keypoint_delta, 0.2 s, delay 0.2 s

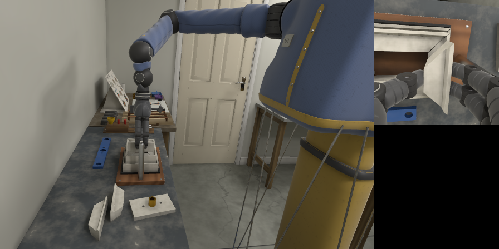R -154 410 913, 2 99 -15, 18 -15 -97, 28, tips 0 -26 176, 15 24 178, -15 25 177. Camera 551, 3 33 94, 100 -9 0

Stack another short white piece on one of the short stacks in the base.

R499509502506498481500502510t500525490i500478492m500480493
